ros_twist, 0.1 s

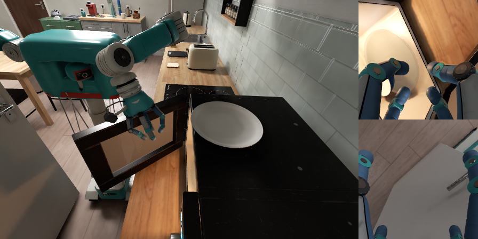R 326 -600 1258, 0 0 -100, 0 100 0, 126, tips 0 -73 123, 72 0 123, 0 72 123, -72 0 123. L 528 446 1172, 22 39 -89, 32 -89 -31, 34, tips 0 24 123, 24 0 123, 0 -24 123, -24 0 123. Camera 871 514 1510, -77 2 -64, -1 100 4

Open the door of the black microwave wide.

right_twist: {linear: {x: 0.000, y: 0.000, z: 0.000}, angular: {x: 0.00, y: 0.00, z: 0.00}}
right_gripper: {position: 0.126}
right_thumb: {thumb_x: 0.000, thumb_y: 0.000, thumb_z: 0.000}
right_index: {index_x: 0.000, index_y: 0.000, index_z: 0.000}
right_middle: {middle_x: 0.000, middle_y: 0.000, middle_z: 0.000}
right_ring: {ring_x: 0.000, ring_y: 0.000, ring_z: 0.000}
left_twist: {linear: {x: -0.154, y: -0.105, z: 0.006}, angular: {x: 0.18, y: 0.09, z: -0.01}}
left_gripper: {position: 0.034}
left_thumb: {thumb_x: 0.000, thumb_y: 0.000, thumb_z: 0.000}
left_index: {index_x: 0.000, index_y: 0.000, index_z: 0.000}
left_middle: {middle_x: 0.000, middle_y: 0.000, middle_z: 0.000}
left_ring: {ring_x: 0.000, ring_y: 0.000, ring_z: 0.000}
